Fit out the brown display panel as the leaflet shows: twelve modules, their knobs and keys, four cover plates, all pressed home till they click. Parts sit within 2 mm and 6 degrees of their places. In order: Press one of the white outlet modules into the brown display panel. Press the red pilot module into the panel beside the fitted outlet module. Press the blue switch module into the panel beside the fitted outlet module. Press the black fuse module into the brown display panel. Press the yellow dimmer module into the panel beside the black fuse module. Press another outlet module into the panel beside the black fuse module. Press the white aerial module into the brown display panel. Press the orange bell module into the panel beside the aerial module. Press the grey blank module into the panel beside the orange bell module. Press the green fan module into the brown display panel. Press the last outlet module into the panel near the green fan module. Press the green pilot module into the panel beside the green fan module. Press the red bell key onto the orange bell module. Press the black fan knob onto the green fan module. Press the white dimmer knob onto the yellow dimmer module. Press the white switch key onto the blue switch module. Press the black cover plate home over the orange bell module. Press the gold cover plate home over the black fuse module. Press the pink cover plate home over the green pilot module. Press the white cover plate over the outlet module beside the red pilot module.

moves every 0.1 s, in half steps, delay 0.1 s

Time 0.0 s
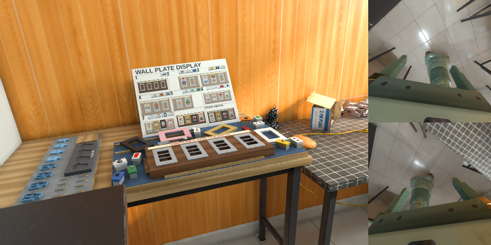C520 R688526404500600500552500585110e760471417 L626540301500600500553500585110e689512275

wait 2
B501501498
B503503496
L500500500 B505505494
R498500499 B507506492
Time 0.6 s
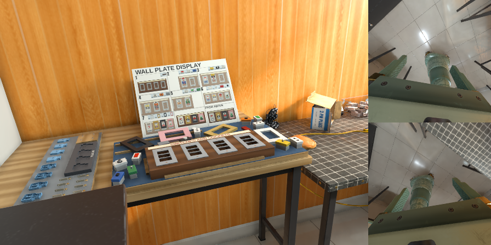C520 R688526404500600500553500585110e760471417 L625540302500600500554500584110e688512275

B508508490
B509509488
B511510486
B512512484
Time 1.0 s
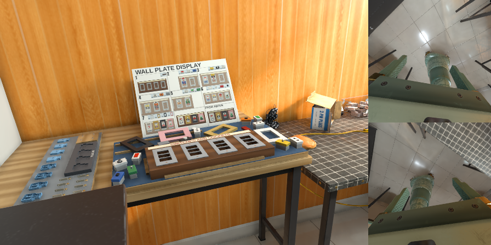C520 R687526405500600500555500583110e759471416 L620540305500600500556500583110e683512276

B513513483
B515515481
B517516479
B518517477
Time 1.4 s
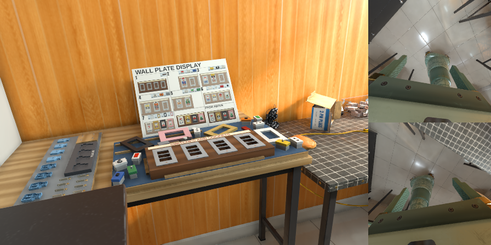C520 R685526407500600500560500580110e757471414 L613540311500600500561500579110e675512278

B519518476
B520519475
B522520473
B523521471
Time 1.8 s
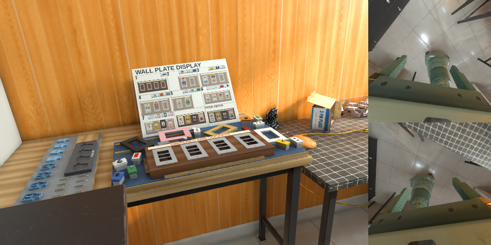C520 R682526410500600500566500575110e755471411 L603540319500600500566500575110e663512282

B524522470
B525523469
B526524468
B526525467
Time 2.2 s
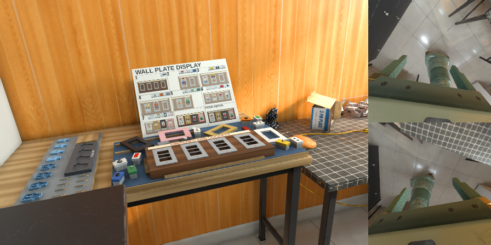C520 R679526414500600500572500569110e752471409 L592540331500600500573500568110e648512288

B527526465
B528526464
B529526464
B530527463
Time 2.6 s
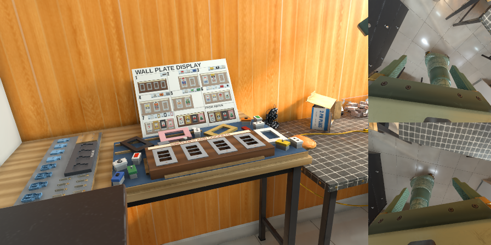C520 R676526418500600500579500561110e748471405 L581540345500600500580500560110e632512297

B530528463
B530528462
B530528462
B531529462
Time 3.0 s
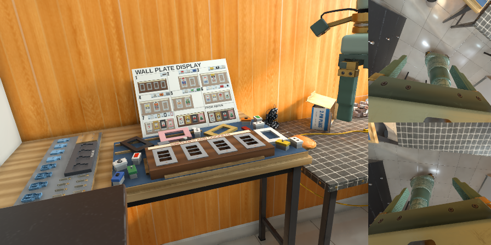C520 R673526424500600500586500552110e744471403 L570540361500600500586500551110e616512308

B531529461
B531529461
B531528461
B531529461
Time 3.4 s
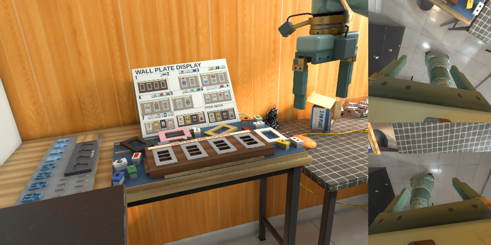C520 R671526429500600500591500541110e739471400 L562540379500600500592500540110e601512321

B531529461
B531528462
B531528462
B530528463
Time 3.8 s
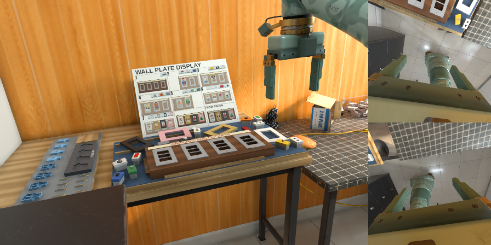C520 R670526435500600500595500530110e733471398 L555540398500600500596500529110e587512336

B529527463
B528526464
B528526465
B528526466
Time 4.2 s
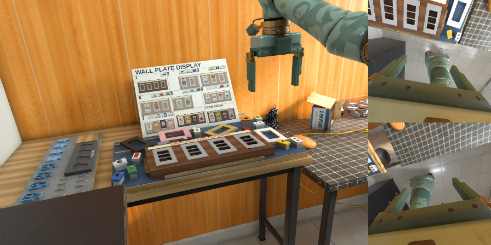C520 R669526441500600500598500519110e728471397 L551540417500600500598500518110e576512351

B527525467
B525524468
B524523469
B524522470
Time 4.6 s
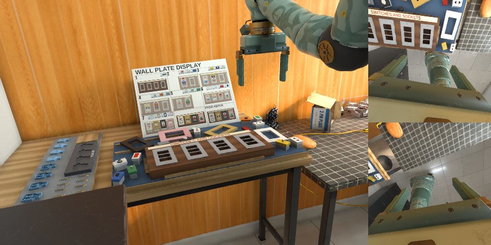C520 R669526446500600500600500510110e723471397 L549540434500600500600500509110e567512366

B523521471
B522520473
B520519475
B519518476
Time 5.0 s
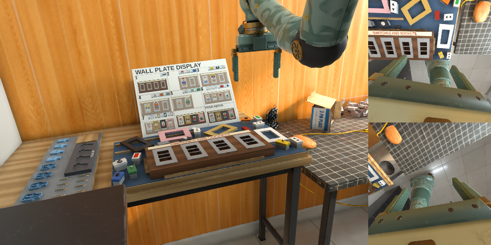C520 R669526451500600500600500501110e719471397 L549540449500600500600500500110e561512380

B518517477
B516515479
B514514481
B513513483
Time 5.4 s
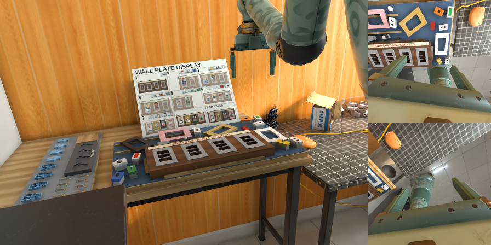C520 R670526454500600500600500494110e716471397 L550540460500600500600500493110e557512391

B512512485
B511510487
B509509489
B508507490
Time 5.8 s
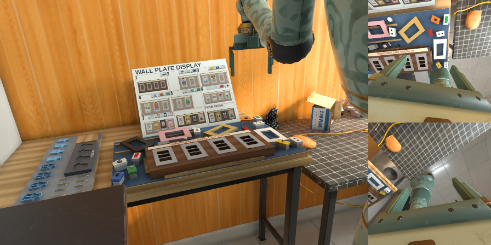C520 R670526456500600500600500490110e713471397 L550540468500600500599500489110e555512399

B506506492
B504504494
B503503497
hold
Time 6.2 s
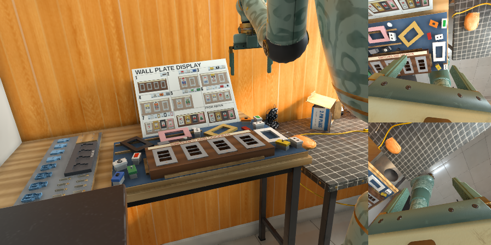C520 R670526457500600500599500488110e712471397 L551540471500600500599500487110e554512403

hold
hold
hold
L500498500
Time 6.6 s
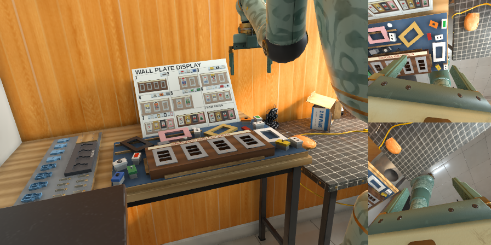C520 R670526457500600500599500488110e712471398 L551540472500600500599500487110e553512403

L506494506503500499500
L518482517507502497500
L530466532512504496500e491490518
L546452544516508496500e484486527
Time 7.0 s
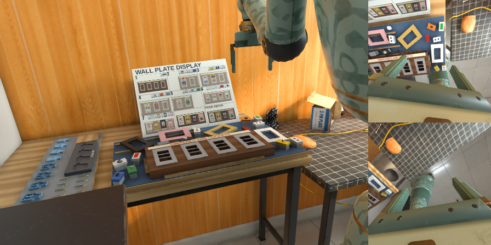C520 R670526457500600500599500488110e712471398 L554537474502600503599499486110e554511404

L559440549520510493500e480480534
L574430551522510490500e479474539
L584424546522512490500e476468544
L593422539522516490500e473464549
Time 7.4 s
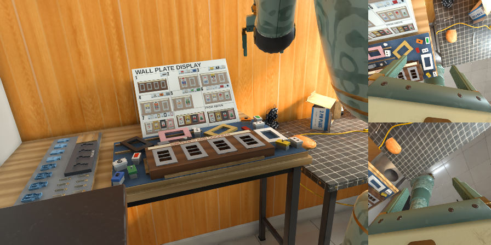C520 R670526457500600500599500488110e712471398 L567524485507598518598497479110e550507412

L596426527519516488500e469458552
L595436512513516489500e466452549
L587448498510514492500e463444550
L574466489503512495500e458440547
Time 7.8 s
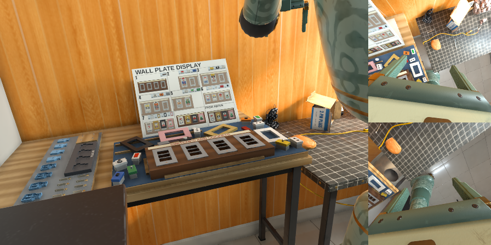C520 R670526457500600500599500488110e712471398 L587509490515595528594495467110e544497422

L556484480497508498500e456436546
L533502476493500500500e455434541
L510518476486494503500e452432534
L487530478484488504500e452432530
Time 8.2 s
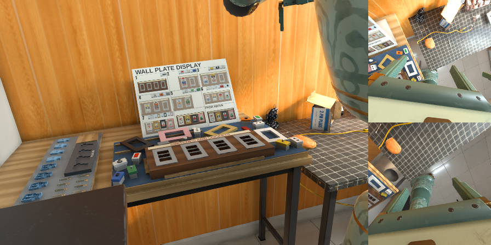C520 R670526457500600500599500488110e712471398 L598507486515595526594494465110e535484432

L466536482481480505500e452434522
L447538487480472507500e450434517
L435536492480468507500e453436512
L427532494481464505500e454440507
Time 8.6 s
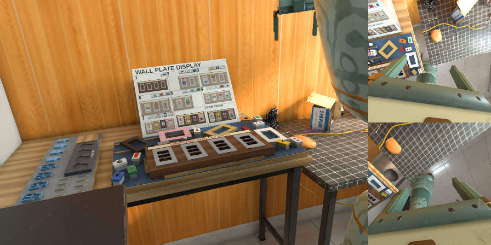C520 R670526457500600500599500488110e712471398 L589515483507599515598495483110e525470437

L425526497484462504500e459446503
L426522500485464505500e463454499
L432516501488466504500e470460499
L441512502492470502500e473470495
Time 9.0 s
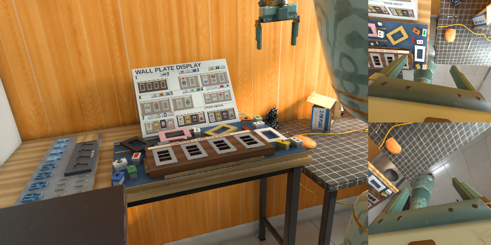C520 R670526457500600500599500488110e712471398 L574521483501600504599498511110e516458438

L452508502495476501500e480476498
L465504500495482501500e484480495
L477504500497488501500e490490497
L490498501
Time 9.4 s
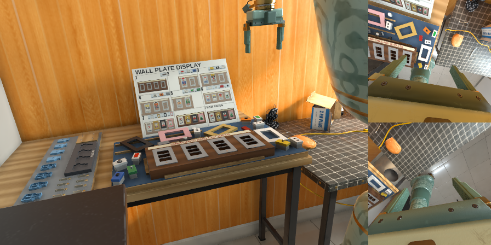C520 R670526457500600500599500488110e712471398 L564522483500600500596500527110e511453437

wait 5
L501498498
hold
hold
hold
R500502500e502504501 L500502500e502504501
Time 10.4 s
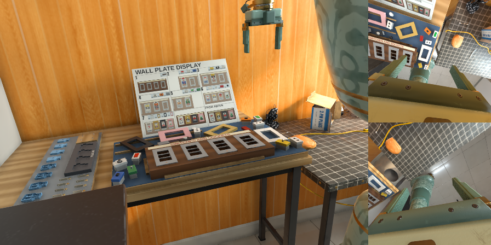C520 R670526457500600500599500488110e712471398 L564522483500600500596500528110e510452437

R500512500e503508502 L500512500e502516501
R499524497e503516502 L499524497e500530500
R498532499e503522502 L498532499e499540502
R500542500e502532504 L500542500e499546502
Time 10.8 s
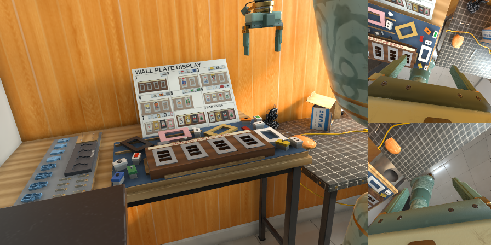C520 R670529457500600500599500488110e712473398 L564525483500600500596500528110e510455437

R500550500e503540502 L500552500e501552503
R501550498e503540502 L501550498e499552502
R501546498e503540502 L499546497e499550502
R500542500e503538502 L498542499e499546502
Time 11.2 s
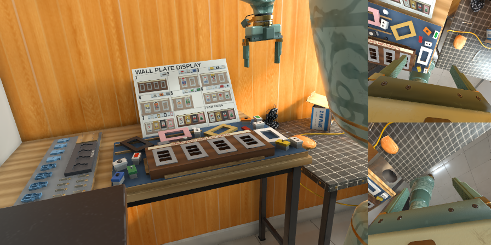C520 R670540457500600500599500488110e713481398 L564536483500600500596500528110e510466437

R500538500e502538504 L498538499e499544502
R500538500e503536502 L500538500e498542503
R500536500e503536502 L500538500e500542504
R501540498e503538502 L501540498e500542504
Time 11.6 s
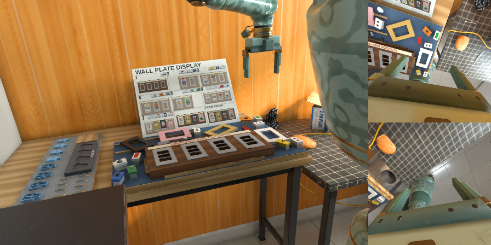C520 R670549458500600500599500488110e714489399 L564545483500600500596500528110e509476437

R499538497e502536504 L499538497e498542503
R498536499e502534504 L498536499e498540503
R498534499e502534504 L500534500e500538504
R500534500e504532505 L500532500e500536504
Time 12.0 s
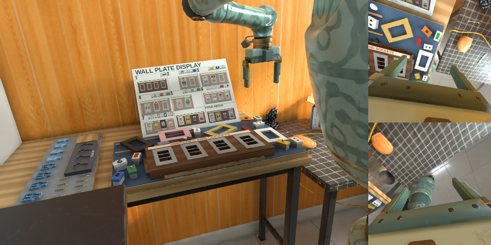C520 R670557457500600500599500488110e714497400 L564554483500600500596500529110e509485438

R500536500e504534505 L501534498e497538505
R501540498e504538505 L501540498e497542505
R501540498e505538503 L500540500e499544506
R500538500e504536505 L498538499e497542505
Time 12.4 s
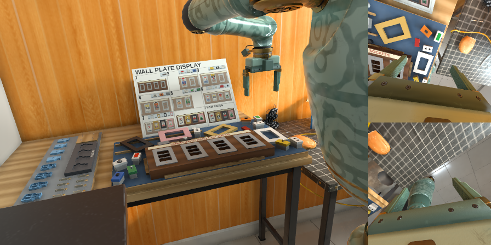C520 R670566457500600500599500488110e715505400 L564562483500600500596500528110e508493439

R498538499e504536505 L498538499e497542505
R498534499e506534506 L498536499e497540505
R500526500e507530504 L500526500e496534507
R501518498e507520504 L501516498e497524505
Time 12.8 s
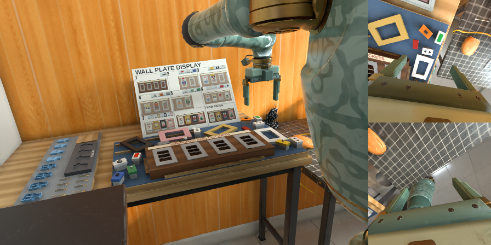C520 R670574457500600500599500488110e716512401 L564570483500600500596500528110e507502440

Le498512503
L499500497
R498498499
hold
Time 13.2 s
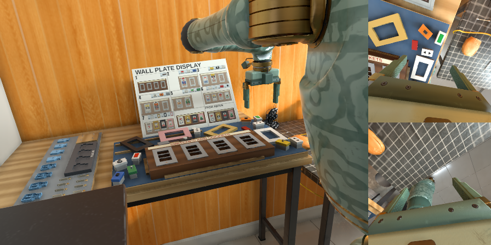C520 R670576457500600500599500488110e717515402 L564572483500600500596500528110e506505441

hold
L494522499500498500460
L487542499500496500460
L487552499500498500460
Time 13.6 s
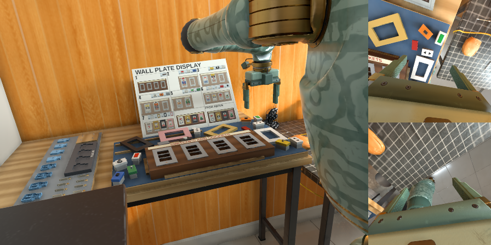C520 R670576457500600500599500488110e717515402 L563574483500600500596500529098e506506440

L491550499500500500477
L497536498
R501500498 L498520499
L500510500
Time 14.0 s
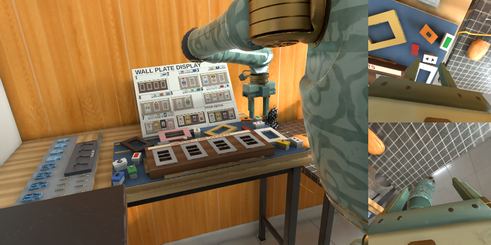C520 R670576457500600500599500488110e717515402 L561584483500600500595500530047e506512440

hold
hold
L501500498
hold
hold
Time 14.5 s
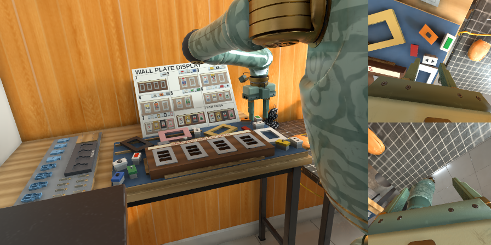C520 R670576457500600500599500488110e717515402 L561585483500600500595500530047e507512439

L500512500
L500526500500498500500
L500526500
L500518500
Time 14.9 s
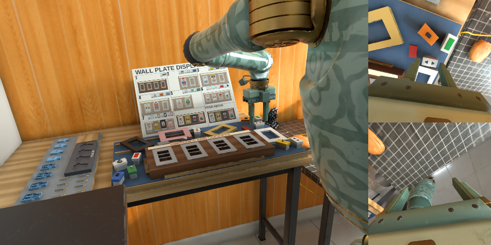C520 R670576457500600500599500488110e717515402 L561589483500600500595500531047e507514439

L500510500
hold
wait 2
L501498498500500500480
hold
